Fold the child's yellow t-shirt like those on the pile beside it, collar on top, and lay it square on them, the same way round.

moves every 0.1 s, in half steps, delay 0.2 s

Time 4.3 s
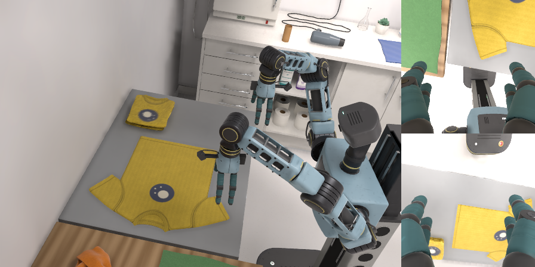C540 R575724553500600500501500400112t519434631i519566631m481566631r481434631e630701595 L538730463500600500499500600112t519566631i519434631m481434631r481566631e603707439

R503500499 L503500499
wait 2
Re499494504 Le500492494
Re500488506 Le502484490
Re501484509 L503500499e504476484
Re500482511 Le504472484
Re499478513 Le505470482
Re499476513 Le505466481
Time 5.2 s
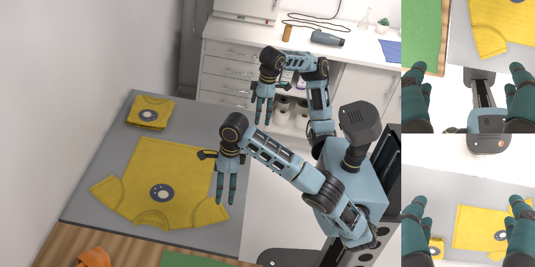C540 R575724553500600500501500400112t519434631i519566631m481566631r481434631e630700596 L538730463500600500499500600112t519566631i519434631m481434631r481566631e603705438

Re501472515 Le505462481
Re501468515 Le503458480
R502500501e500466517 Le504456478
Re500462517 Le502454477
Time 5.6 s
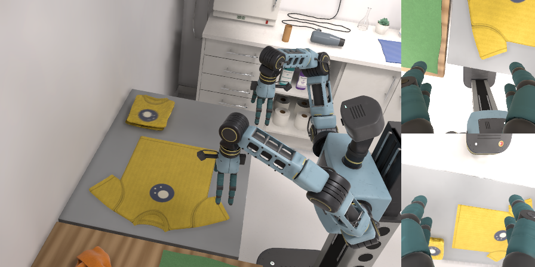C540 R575724553500600500501500400112t519434631i519566631m481566631r481434631e630696598 L538730463500600500499500600112t519566631i519434631m481434631r481566631e605699435

R503500499e498462516 L503500499e502452479
Re498460516 Le501452481
R503500499e496460516 Le500452483
Re496460516 Le498452482
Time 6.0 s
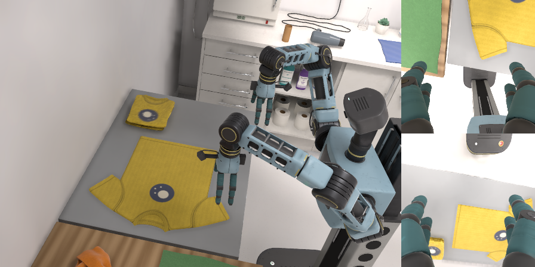C540 R575724553500600500501500400112t519434631i519566631m481566631r481434631e631690601 L538730463500600500499500600112t519566631i519434631m481434631r481566631e605692431

Re496458516 Le498452484
Re495456513 Le497452486
Re495456513 Le494452487
Re493456512 Le494454487
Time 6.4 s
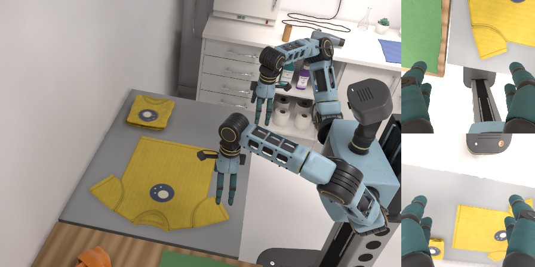C540 R575724553500600500501500400112t519434631i519566631m481566631r481434631e630683603 L538730463500600500499500600112t519566631i519434631m481434631r481566631e605684428

Re494456510 Le494454489
Re492456510 Le493456491
Re492456510 Le492456493
Re490456509 L503498499e492456493
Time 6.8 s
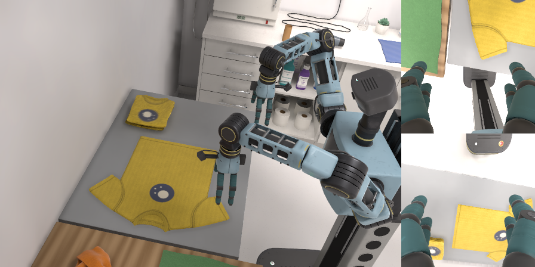C540 R575724553500600500501500400112t519434631i519566631m481566631r481434631e630676606 L538730463500600500499500600112t519566631i519434631m481434631r481566631e605676426

Re490456509 Le490456494
Re491456507 Le490456494
Re489456506 Le489458496
Re490458505 Le489460496
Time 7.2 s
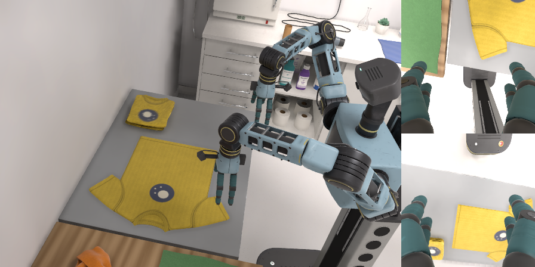C540 R575724553500600500501500400112t519434631i519566631m481566631r481434631e629669607 L538730463500600500499500600112t519566631i519434631m481434631r481566631e604668424

R503496499e490464505 L503496499e490466498
Re490470503 Le492472499
Re493476502 Le492478499
Re493478502 Le494482500
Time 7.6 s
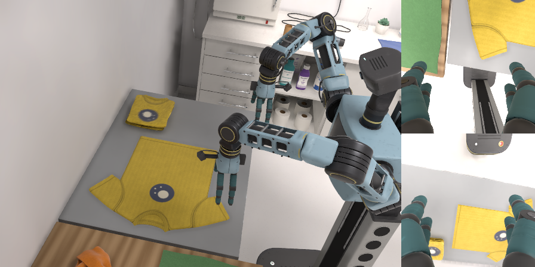C540 R575724553500600500501500400112t519434631i519566631m481566631r481434631e627662608 L538730463500600500499500600112t519566631i519434631m481434631r481566631e602661424

hold
Re496488500 Le496490500
hold
hold
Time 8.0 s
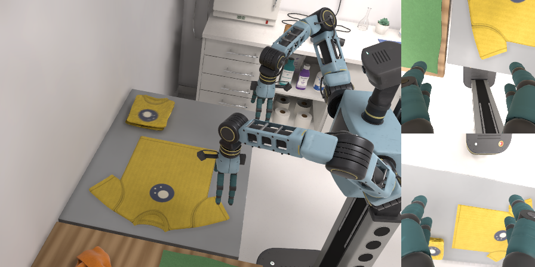C540 R575724553500600500501500400112t519434631i519566631m481566631r481434631e626658609 L538730463500600500499500600112t519566631i519434631m481434631r481566631e601658424

hold
hold
B502500499
B509502495
B519503490
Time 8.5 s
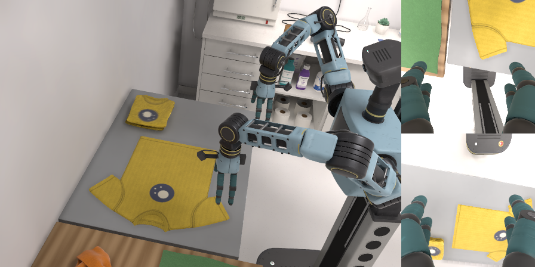C540 R575724553500600500501500400112t519434631i519566631m481566631r481434631e626657609 L538730463500600500499500600112t519566631i519434631m481434631r481566631e601657423

B530505484
B539506479
B547507475
B551508473
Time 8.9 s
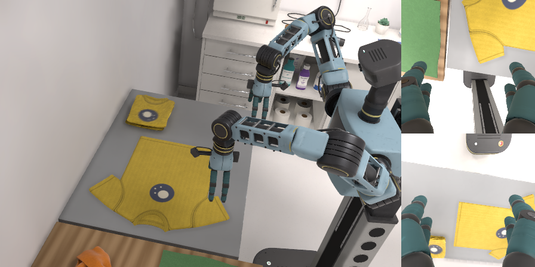C540 R570724554500600500498500400112t519434631i519566631m481566631r481434631e621657608 L531729465500600500502500600112t519566631i519434631m481434631r481566631e592657424

B553508472
B552508472
B550508474
B544507477
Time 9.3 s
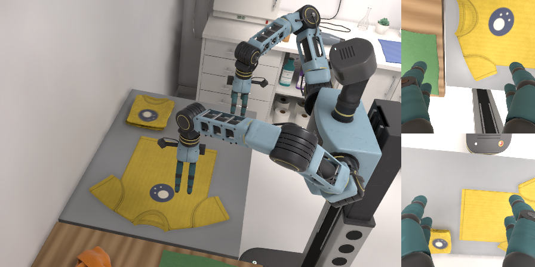C540 R552724558500600500490500400112t519434631i519566631m481566631r481434631e609657608 L506730473500600500510500600112t519566631i519434631m481434631r481566631e565657427

B537506481
B527504486
B517503491
hold
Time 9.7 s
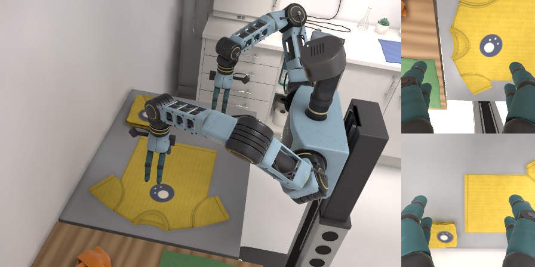C540 R537724563500600500484500401112t519434631i519566631m481566631r481434631e598657609 L485730481500600500516500599112t519566631i519434631m481434631r481566631e541657431

hold
hold
hold
hold
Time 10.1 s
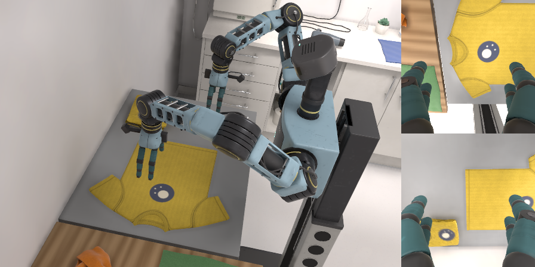C540 R534724564500600500482500402112t519434631i519566631m481566631r481434631e595657610 L481730483500600500518500598112t519566631i519434631m481434631r481566631e536656432

hold
hold
hold
hold
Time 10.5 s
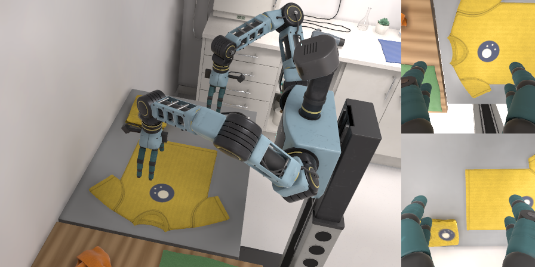C540 R534724564500600500482500402112t519434631i519566631m481566631r481434631e595657609 L481730483500600500518500598112t519566631i519434631m481434631r481566631e536657432

R501498503
R496494511499502502500
R489488528496504505500e517508511
R485482550492508510500e533516519
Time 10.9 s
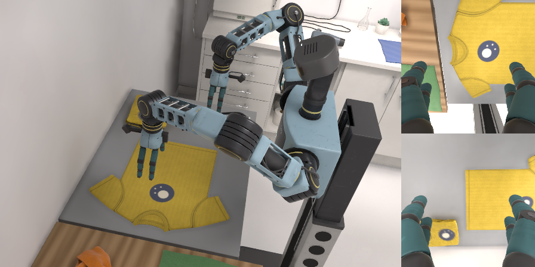C540 R534724564500600500482500402112t519434631i519566631m481566631r481434631e595657609 L481730483500600500518500598112t519566631i519434631m481434631r481566631e536657432

R483476573488510515500e549524528
R481474593485512518500e559538536
R480474612481512523500e566552540
R482484624476510523500e569568544
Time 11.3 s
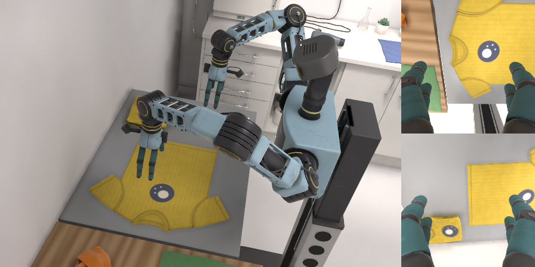C540 R532722571496600496479495402112t519434631i519566631m481566631r481434631e600660612 L481730483500600500518500598112t519566631i519434631m481434631r481566631e536657432

R487498630473506526500e566586545
R491518625469500525500e556604545
R490542610467494526500e539620543
R482570585467484526500e515632538
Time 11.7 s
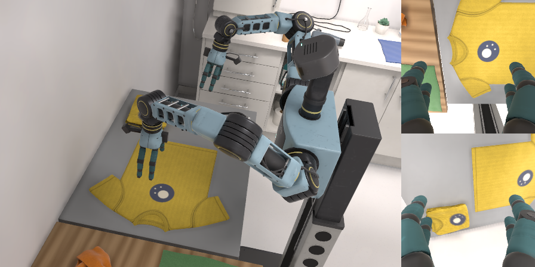C540 R528718590482597482475478406112t519434631i519566631m481566631r481434631e612671620 L481730483500600500518500598112t519566631i519434631m481434631r481566631e536657432

R468592550469472525500e485638533
R450610507472460523500e453638523
R432616461477446521500e420638512
R417616421485436522500e393616500
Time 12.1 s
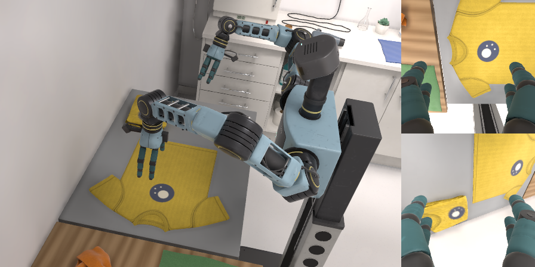C540 R525727606470587461486456411112t519434631i519566631m481566631r481434631e616692627 L481730483500600500518500598112t519566631i519434631m481434631r481566631e536657432

R407604385495424524500e368588486
R408588362506416524500e352554473
R413572353519412524500e346526460
R422556358529410524500e346494449
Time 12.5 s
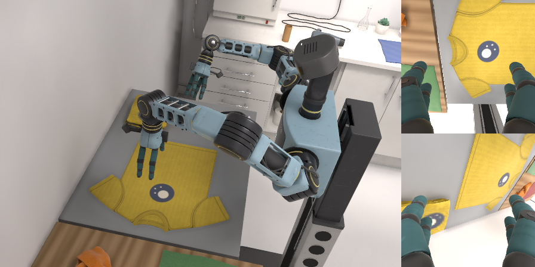C540 R512746597477578442521446419112t519434631i519566631m481566631r481434631e601712628 L481730483500600500518500598112t519566631i519434631m481434631r481566631e536657432

R432542375540412524500e353464441
R440528400547414522500e367444434
R446516430553422523500e385428432
R450504457556428522500e407422430
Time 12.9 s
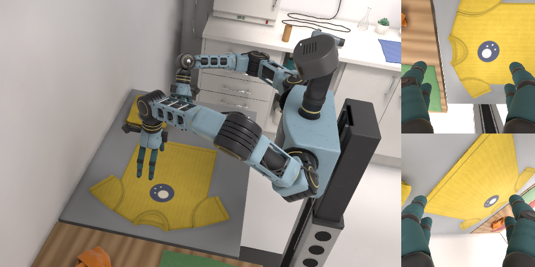C540 R499757574496583445566460436112t519434631i519566631m481566631r481434631e576714620 L481730483500600500518500598112t519566631i519434631m481434631r481566631e536657432

R453492482557438520500e423422432
R459482501554448516500e441424437
R463476512546460513500e455432444
R470476516539468511500e472448457
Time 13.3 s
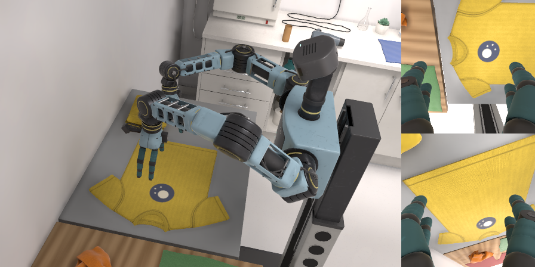C540 R490760565504596472591485462112t519434631i519566631m481566631r481434631e559702609 L481730483500600500518500598112t519566631i519434631m481434631r481566631e536657432

R479478516529478509500e479458466
R487484512519486505500e487478478
Re492488486
hold
